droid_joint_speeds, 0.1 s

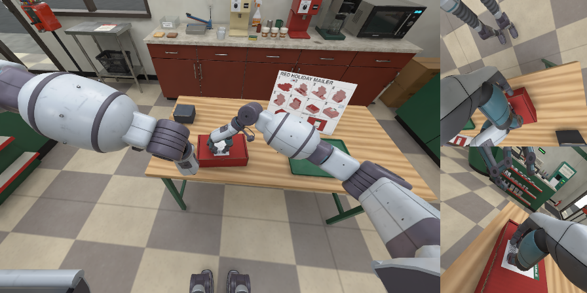R joints 58 35 -59 102 77 -67 -36, 594 -1 98, 0 1 -100, 4 100 1, 22, tips 22 40 152, 30 83 154, 6 82 153. L joints 115 45 -124 141 51 -65 -61, 494 122 217, 84 4 -54, 51 26 82, 38, tips 21 -18 153, 21 -99 154, 9 -54 93. Torso joints 542. Base. Head 0 52. Camera 136 1 714, 62 0 -79, 0 -100 0

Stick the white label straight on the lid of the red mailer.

[0.02, -0.01, 0.00, 0.00, 0.00, -0.02, 0.01, 0.77, 0.000, 0.000, 0.000, 0.000, 0.000, 0.000, 0.000, 0.000, 0.000, 0.00, 0.00, 0.00, 0.00, 0.00, 0.00, 0.00, 0.68, 0.000, 0.000, 0.000, 0.000, 0.000, 0.000, 0.000, 0.000, 0.000, 0.000, 0.000, 0.000, 0.00, 0.00, 0.00]
